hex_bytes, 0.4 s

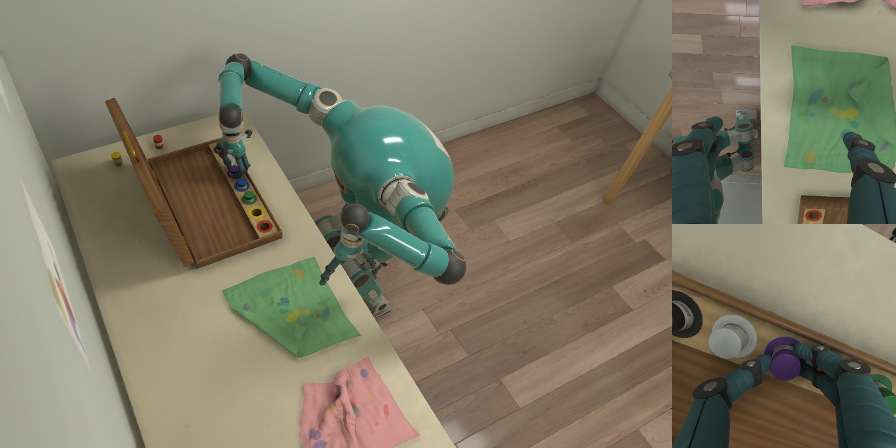R -227 1510 1426, 0 100 1, 81 1 -59, 22, tips 0 -20 145, 12 18 146, -12 19 146. L 138 1397 955, 1 100 1, -89 1 -46, 126, tips 0 75 145, 12 -74 147, -12 -74 147. Base. Camera 1554, 6 78 62, 100 -8 0

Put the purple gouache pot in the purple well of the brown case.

8027FF79F800800800C5380075982A80088581C80089281D800800800800800800000800800800800800800800800800800800800
